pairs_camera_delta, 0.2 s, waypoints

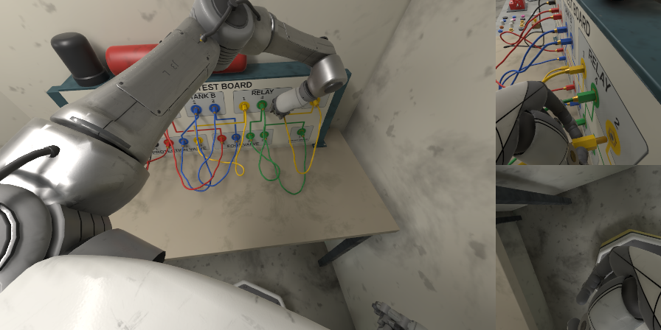R 321 353 480, -64 -42 64, 26 67 70, 9, tips 17 33 122, 18 69 124, 7 47 80, -11 44 71. L 132 -207 732, 8 12 99, 97 -26 -5, 1, tips 18 -40 122, 19 -64 124, 7 -48 67, -11 -47 60. Base. Head 22 52. Camera 696, 0 -62 -78

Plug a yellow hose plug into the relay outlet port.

R: position x=+0 y=+0 z=+0 rotation rx=+0.0 ry=+0.1 rz=+0.0 grip=-1 thumb thumb_x=+0 thumb_y=+0 thumb_z=+0 index index_x=+0 index_y=+0 index_z=+0 middle middle_x=+0 middle_y=+0 middle_z=-1 ring ring_x=+0 ring_y=+0 ring_z=+0 | L: position x=+0 y=+0 z=+0 grip=-1 thumb thumb_x=+3 thumb_y=-19 thumb_z=-7 index index_x=+3 index_y=+21 index_z=-12 middle middle_x=+0 middle_y=+0 middle_z=+0 ring ring_x=+0 ring_y=+1 ring_z=+0 | base forward=+0 left=+0 turn_left=+0.0 | head pan=-0.7 tilt=-0.2
